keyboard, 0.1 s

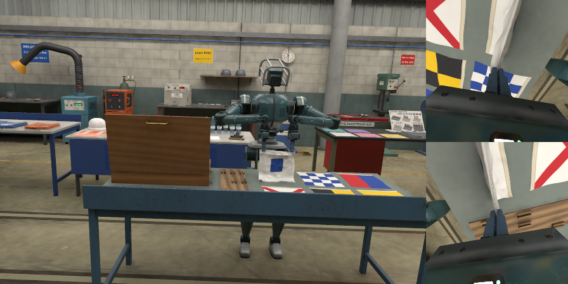R 357 474 2095, 0 99 -10, 0 -10 -99, 2. L 548 470 2088, 0 99 -12, 1 12 99, 2. Base. Camera 663, 1 20 98, 100 -3 0

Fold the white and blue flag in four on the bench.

R> f7 w8 x2 L> d1 f8 w8 x2
